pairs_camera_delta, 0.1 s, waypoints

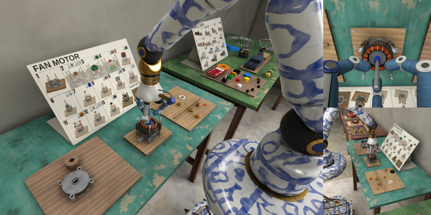R -46 31 664, -6 78 63, -94 17 -30, 30, tips 0 -21 132, 20 12 133, -21 12 133. Base. Camera 542, 8 -78 -62

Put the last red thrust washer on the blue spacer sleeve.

position x=+4 y=-16 z=-11 rotation rx=+0.0 ry=+0.1 rz=-0.1 grip=-1 thumb thumb_x=+0 thumb_y=+0 thumb_z=+0 index index_x=-1 index_y=-1 index_z=+0 middle middle_x=+1 middle_y=-1 middle_z=+0 | base forward=-1 left=+0 turn_left=+0.0
